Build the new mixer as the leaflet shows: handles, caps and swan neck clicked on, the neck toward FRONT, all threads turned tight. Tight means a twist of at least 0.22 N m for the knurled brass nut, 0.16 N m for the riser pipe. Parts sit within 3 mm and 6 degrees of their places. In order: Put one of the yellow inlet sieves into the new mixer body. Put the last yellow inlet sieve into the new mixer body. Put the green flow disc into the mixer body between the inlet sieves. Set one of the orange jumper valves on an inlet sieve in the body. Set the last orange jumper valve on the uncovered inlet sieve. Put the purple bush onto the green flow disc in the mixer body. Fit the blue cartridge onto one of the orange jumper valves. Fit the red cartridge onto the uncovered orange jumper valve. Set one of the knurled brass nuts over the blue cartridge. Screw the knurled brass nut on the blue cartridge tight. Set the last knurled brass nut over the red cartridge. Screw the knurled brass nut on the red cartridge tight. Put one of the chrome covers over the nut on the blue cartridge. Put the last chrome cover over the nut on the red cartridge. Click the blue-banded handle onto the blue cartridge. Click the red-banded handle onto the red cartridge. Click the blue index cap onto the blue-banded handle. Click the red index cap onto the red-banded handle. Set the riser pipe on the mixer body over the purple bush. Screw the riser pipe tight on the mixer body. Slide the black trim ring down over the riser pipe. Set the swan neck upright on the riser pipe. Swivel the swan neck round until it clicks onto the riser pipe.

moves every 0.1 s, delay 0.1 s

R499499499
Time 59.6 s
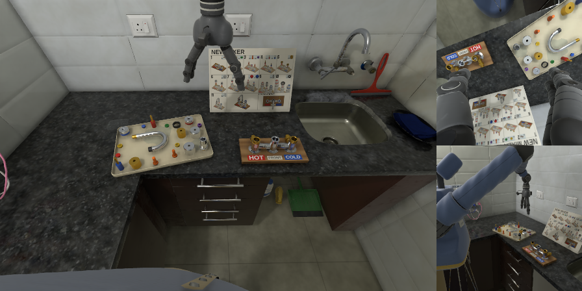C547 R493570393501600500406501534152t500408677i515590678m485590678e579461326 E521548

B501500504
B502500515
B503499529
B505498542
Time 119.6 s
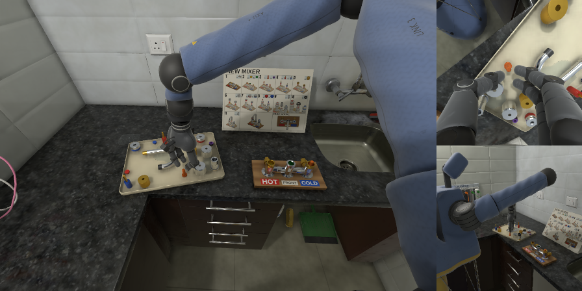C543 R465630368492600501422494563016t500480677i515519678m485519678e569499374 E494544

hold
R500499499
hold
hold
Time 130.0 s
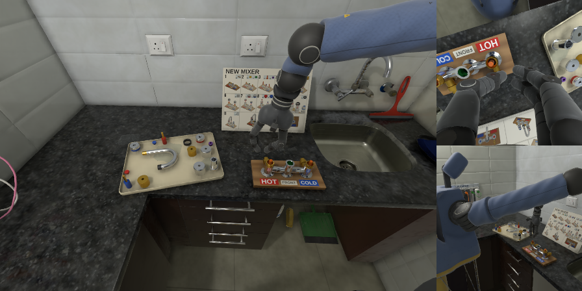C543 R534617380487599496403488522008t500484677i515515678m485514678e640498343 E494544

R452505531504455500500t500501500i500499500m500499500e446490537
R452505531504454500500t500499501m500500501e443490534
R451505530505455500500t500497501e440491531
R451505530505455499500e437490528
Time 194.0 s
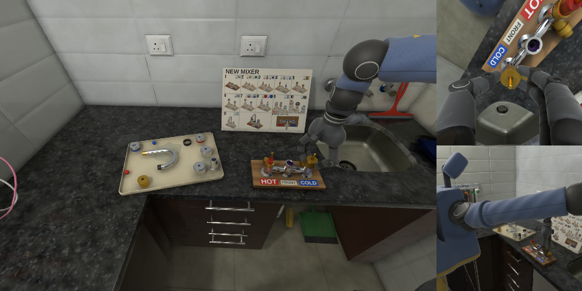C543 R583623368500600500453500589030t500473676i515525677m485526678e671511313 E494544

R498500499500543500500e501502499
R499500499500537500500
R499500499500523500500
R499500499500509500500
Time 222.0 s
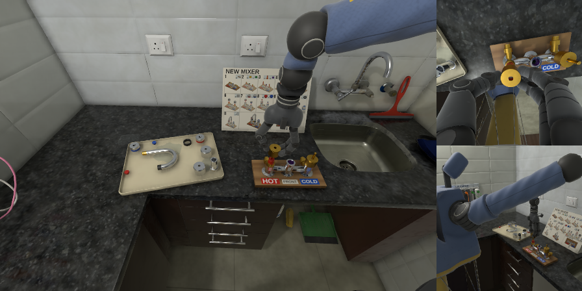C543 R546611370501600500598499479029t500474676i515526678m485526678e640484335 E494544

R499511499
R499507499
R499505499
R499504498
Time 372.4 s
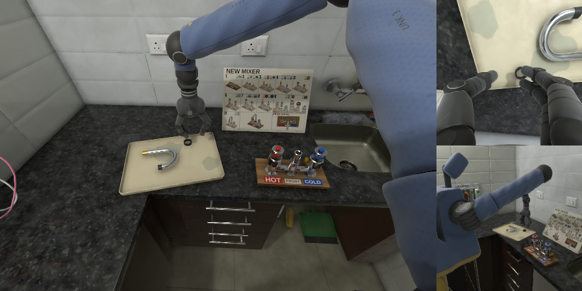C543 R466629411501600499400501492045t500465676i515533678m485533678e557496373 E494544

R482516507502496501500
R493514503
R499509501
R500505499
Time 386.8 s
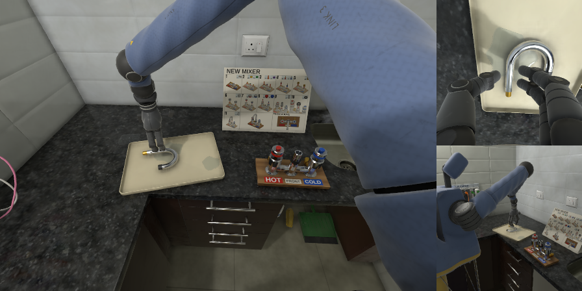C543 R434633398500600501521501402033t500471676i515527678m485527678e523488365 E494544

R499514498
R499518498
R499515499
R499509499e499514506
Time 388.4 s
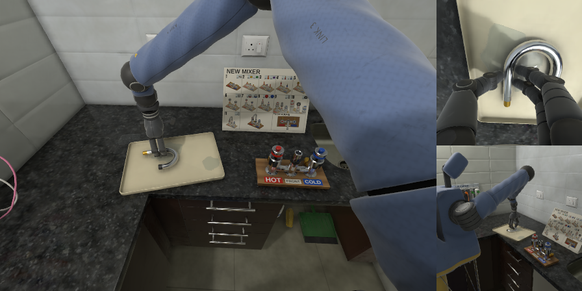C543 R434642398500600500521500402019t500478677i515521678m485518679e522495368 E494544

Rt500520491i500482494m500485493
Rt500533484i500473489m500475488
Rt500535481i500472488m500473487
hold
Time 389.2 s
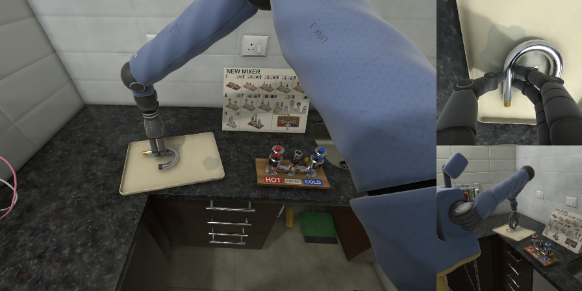C543 R434642398500600500521500402015t500480676i515518678m485517678e522495368 E494544

hold
R499493499
R500486499
R501474499
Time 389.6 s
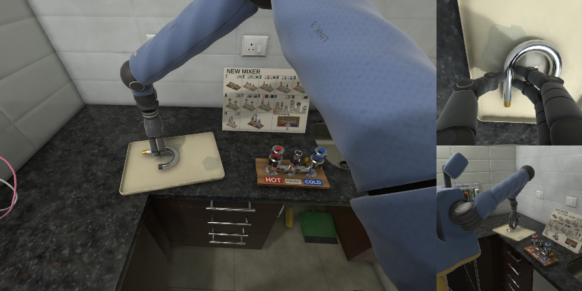C543 R434639398500600500521500402015t500480676i515518678m485517678e523493367 E494544

R503464498498503500500
R512463497494511503500
R524468497490520505500e549496507
R533476498486526507500e560504510
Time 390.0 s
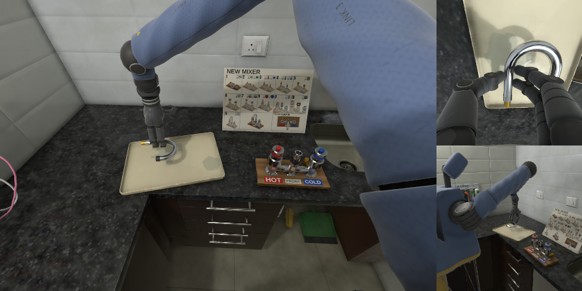C543 R439625397495600494506494400015t500480676i515518678m485517678e536488368 E494544

R536482496484528507500e568514512
R537485495483529507500e574524512
R538484495482529506500e576528508
R538483495481528506500e575532504
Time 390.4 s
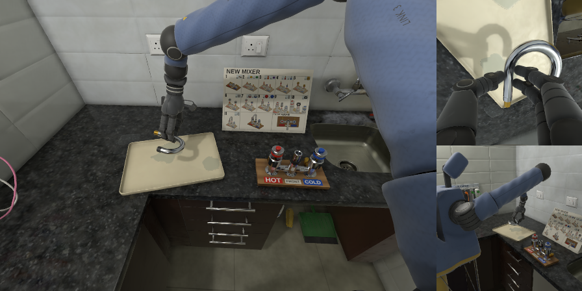C543 R452619396481596478471473408015t500480676i515518678m485517678e559492371 E494544

R539483494480528505500e576533499
R541483494479527505500e574536495
R541483494478527504500e573538490
R543483494477526504500e571539485
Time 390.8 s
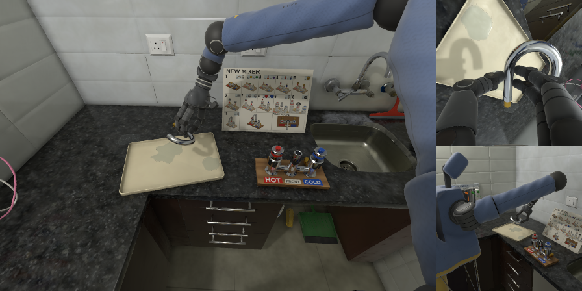C543 R471610393460583462438445444015t500480676i515518678m485517678e600508369 E494544

R544483493476525504500e569539480
R546483493476525503500
R549484492474524503500
R550483492473522503500
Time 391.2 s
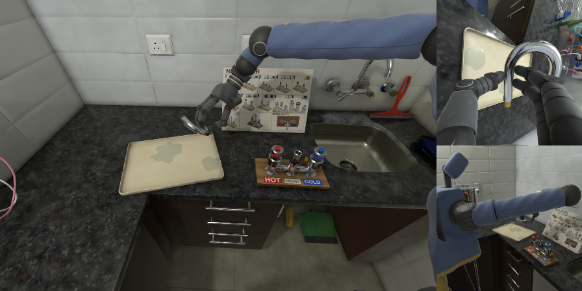C543 R490603390441566455429431492015t500480676i515518678m485517678e630525359 E494544

R552483491472521503500e560539461
R554483490471520503500e557537456
R557483489471519503500e555537451
R560484487470518503500e553535446
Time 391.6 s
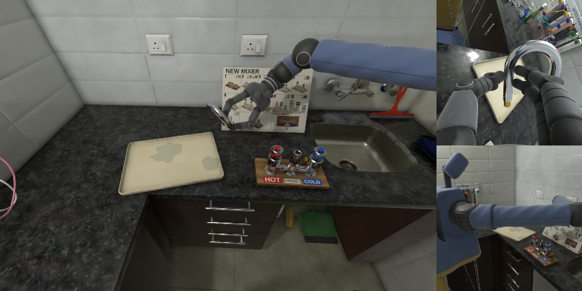C543 R510596388426547452434434537015t500480676i515518678m485517678e650536345 E494544

R562485485469516503500e548532443
R561486484470514503500e542527442
R561487483471512503500t500532483i500472487e538522442
R561488481472510503500e533518441
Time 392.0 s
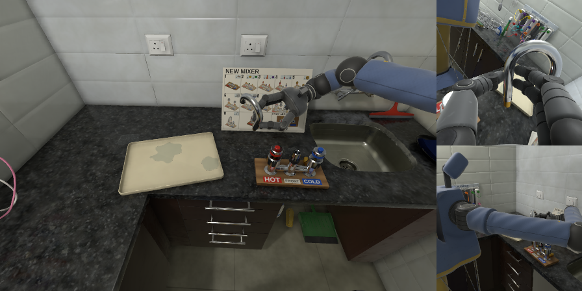C543 R540589381413522457451462579015t500480676i515518678m485517678e675552314 E494544

R559490480473508503500e528515444
R555491480475506502500e523507449
R547495482479504502500
R535502486484503502500
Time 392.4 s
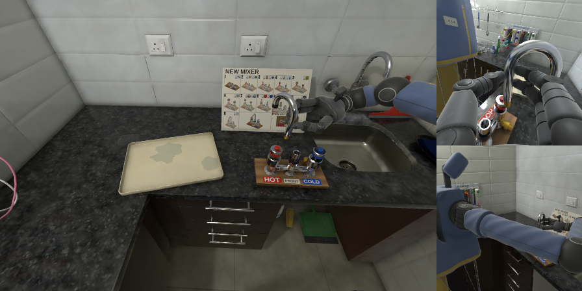C543 R564585374408506461461493592015t500480676i515518678m485517678e686555291 E494544

R523509490489502501500
R511513494494501501500
R503512497
R499507498
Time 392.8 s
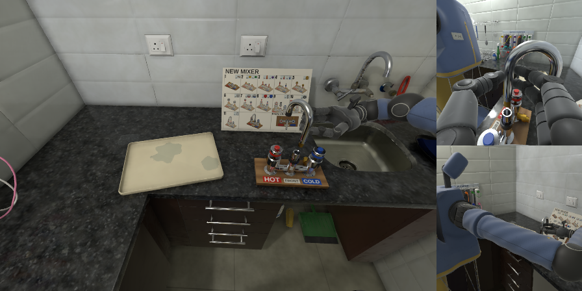C543 R571590372407500463463503593015t500480676i515518678m485517678e688556286 E494544

R499502499
hold
hold
hold
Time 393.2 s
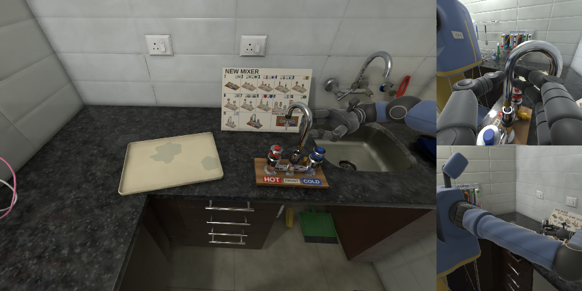C543 R571591372407500463463503593015t500480676i515518678m485517678e688556286 E494544

hold
R498499499
R497498499
hold
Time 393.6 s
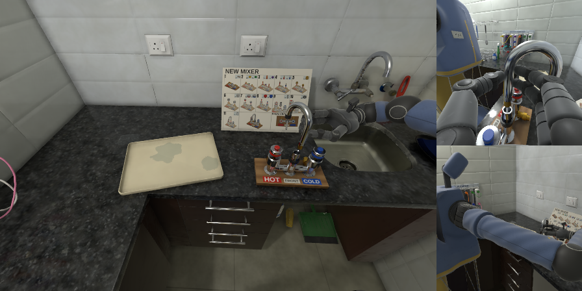C543 R570591372407500463463503593015t500480676i515518678m485517678e688556286 E494544

hold
hold
hold
hold
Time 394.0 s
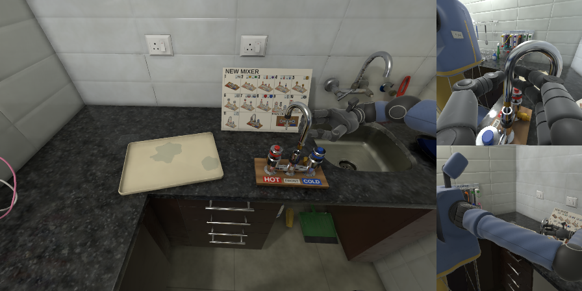C543 R570591372407500463463503593015t500480676i515518678m485517678e688556286 E494544

hold
R498503497501500500500
R498508496502500501500
R498510497
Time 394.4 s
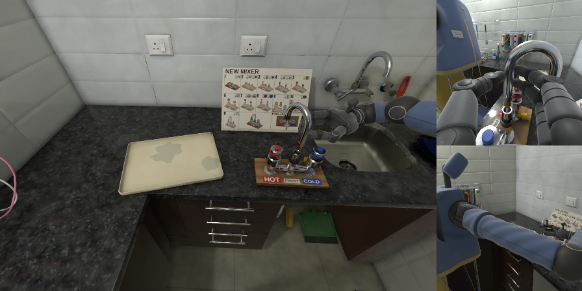C543 R570593371407500463463501593015t500480676i515518678m485517678e688557286 E494544

R499509498
R499508499
R499508499
R499509499
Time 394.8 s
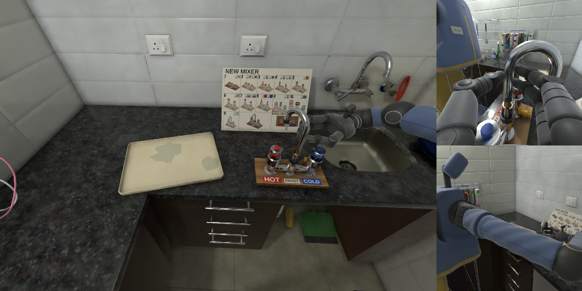C543 R570597371407500463463501593015t500480676i515518678m485517678e687558287 E494544

R499509499
hold
R498500498
hold
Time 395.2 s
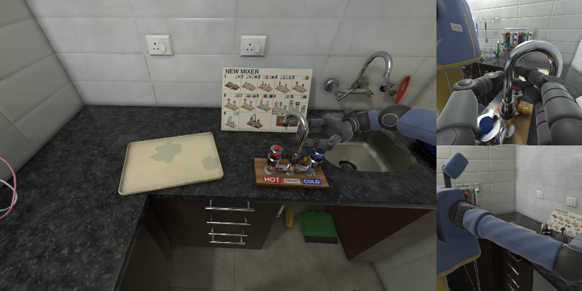C543 R570600371407500463463501593015t500480676i515518678m485517678e687558288 E494544

hold
Rt500525489i500478491m500479491
Rt500509497i500492498m500492498
Rt500499500i500501500m500501500
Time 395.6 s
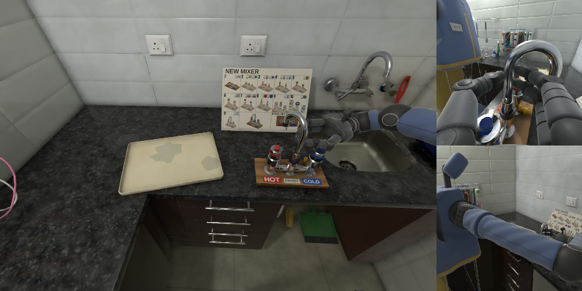C543 R570600371407500463463501593015t500480676i515519678m485517678e687558288 E494544

Rt500498500i500502500m500502500
Rt500497499i500503499m500503499
Rt500496499i500503499m500503499
Rt500488500i500511499m500513499
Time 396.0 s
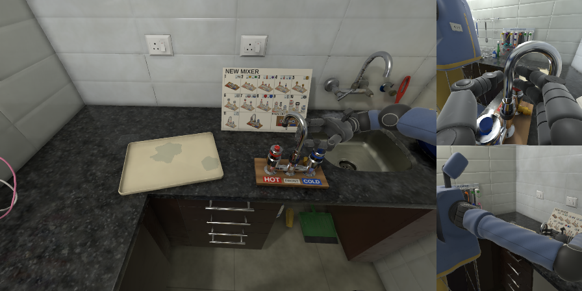C543 R570600371407500463463501593022t500477675i515522678m485520678e687558288 E494544

R499499499t500491501i500512500m500512500
Ri500512500m500509500
Ri500504501m500503501
R500498499t500499500i500499500
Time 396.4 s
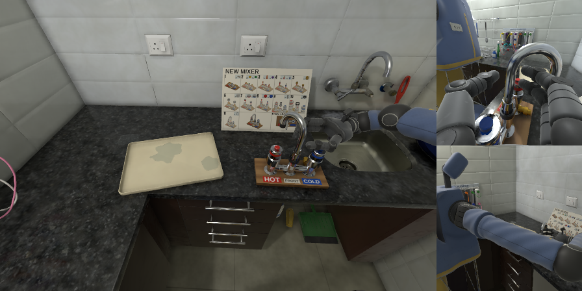C543 R570600371407500463463501593043t500468676i515535678m485532678e687558288 E494544

R504497501
R510495503i500498500
R518492506
R522488509502499499500
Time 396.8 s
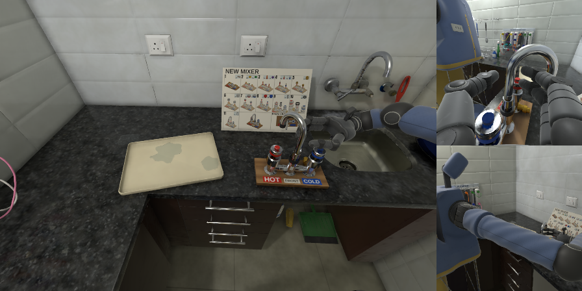C543 R575599373407500463463501593042t500467676i515532678m485532678e687557288 E494544

R514484509505498499500
R502482507508497499500
R496481505509497499500
R495481504510497498500
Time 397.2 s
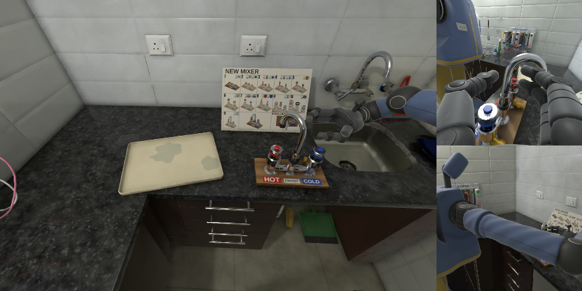C543 R579593377408504461461493592042t500467676i515532678m485532678e686554292 E494544

R494482503510496498500
R493482503510495498500
R492483502510495498500
R492484502510496498500
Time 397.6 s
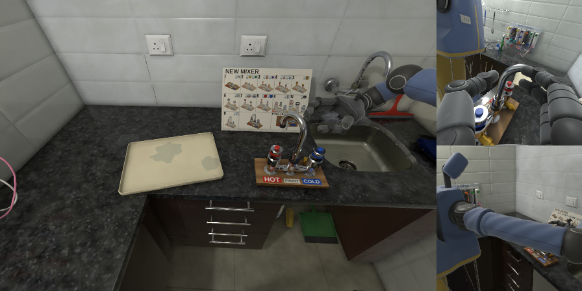C543 R577586379410512457456481588042t500467676i515532678m485532678e683547298 E494544

R492484502510496498500
R492484502510496498500
R491484502511495497500
R491484501513494496500
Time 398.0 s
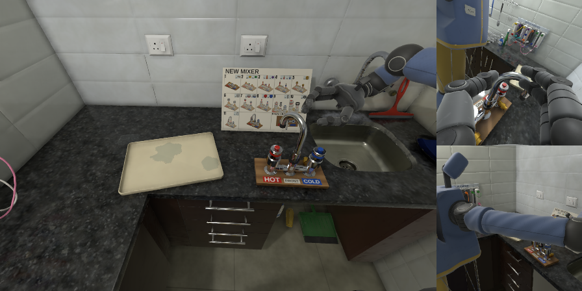C543 R575580380414522455450468580042t500467676i515532678m485532678e680536305 E494544

R491483501514493495500e484461520
R491483501515492495500e484459519
R491483501515492495500
R490484501515492494500
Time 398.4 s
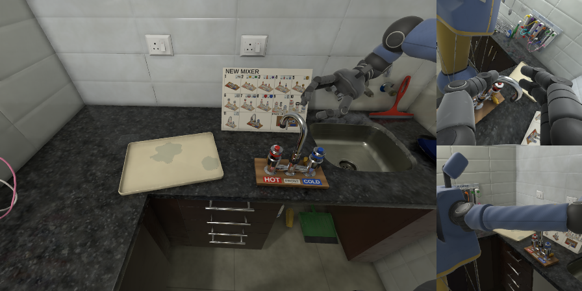C543 R572573381420538452439455566042t500467676i515532678m485532678e675522311 E494544

R489484501519490492500
R487485501525486489500
R485486500528483487500
R483489499531480483500e477450506
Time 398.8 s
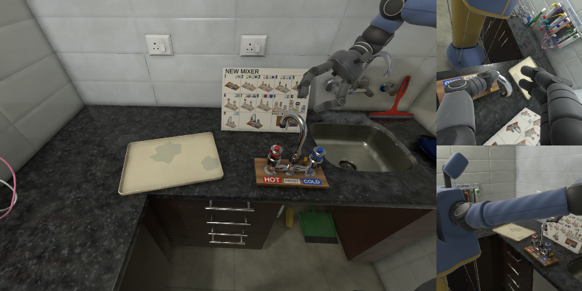C543 R569569382433560455426447540042t500467676i515532678m485532678e670510314 E494544

R484493498534478479500e476449503
R485496497533476476500e475451502
R487499496532476474500e473454502
R489501496528478473500e471457503
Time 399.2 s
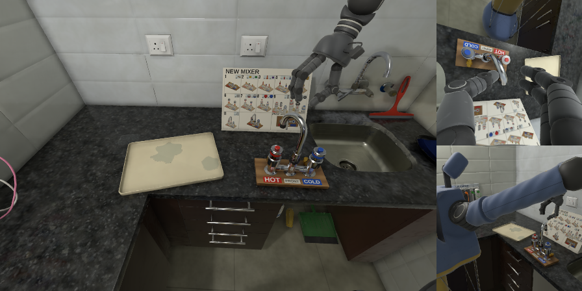C543 R564568382475595480406471482042t500467676i515532678m485532678e657484315 E494544

R492503496522482475500e471462505
R495508497513489484500e480475503
R498511498505496494500e493492501
R500509499e501502500
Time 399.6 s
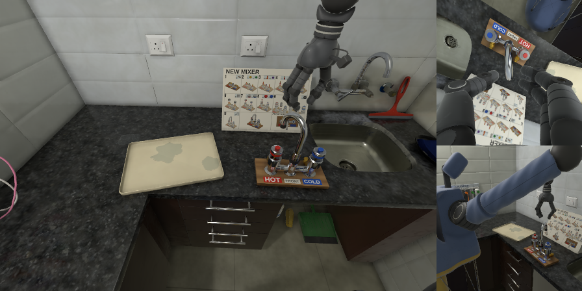C543 R563571382500600500408500462042t500467676i515532678m485532678e649473317 E494544

R500505499
hold
hold
hold
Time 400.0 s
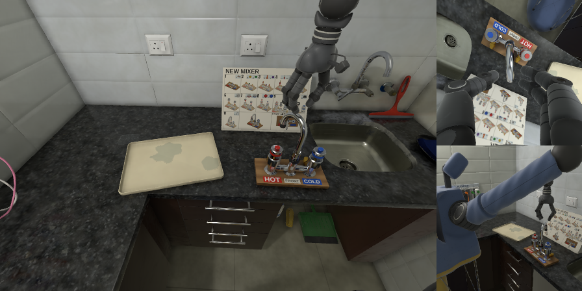C543 R563573382500600500407500462042t500467676i515532678m485532678e648473317 E494544

hold
hold
hold
hold
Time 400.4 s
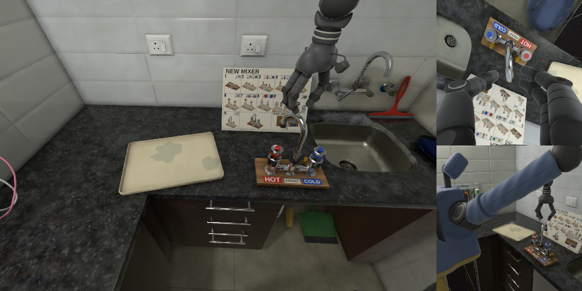C543 R563573382500600500407500462042t500467676i515532678m485532678e648473317 E494544

hold
R497504501498499498500e492496507
R496509503496498497500e482490512
R495514504495498497500e480488513
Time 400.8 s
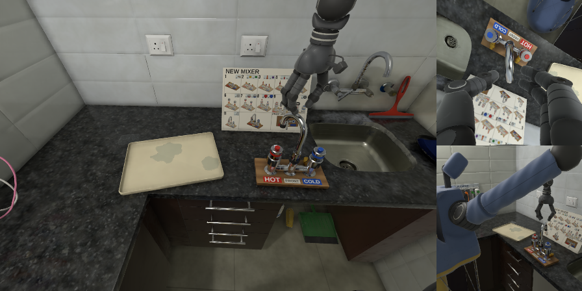C543 R562576383502600497408501461042t500467676i515532678m485532678e644470319 E494544

R497517503496499497500e485495512
R499515500e494503510
R499511498e501507506
R499505498e503505502
